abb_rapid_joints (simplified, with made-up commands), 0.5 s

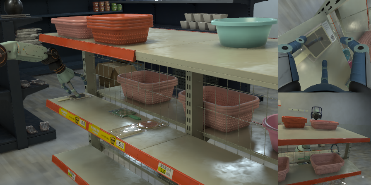R joints 19 17 75 -14 42 94, 628 -259 47, 44 -38 -81, -30 -91 27, 99, tips 0 -61 147, 47 27 148, -49 28 147. Torso joints 65. Camera -1201 -925 534, 95 17 -26, 17 -98 -4
MoveAbsJ [19.1,17.5,75.4,-13.9,42.1,94.0], v10, fine, tool0;
g_MoveTo 98.7;
Set_thumb [0.0,-60.9,147.0];
Set_index [47.4,27.2,147.8];
Set_middle [-48.7,28.5,147.4];
Set_torso [65.1];

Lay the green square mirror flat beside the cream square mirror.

MoveAbsJ [33.7,7.4,91.6,14.1,34.2,55.5], v300, fine, tool0;
g_MoveTo 117.9;
Set_thumb [0.0,-67.1,146.3];
Set_index [58.2,33.4,147.0];
Set_middle [-57.6,33.6,146.9];
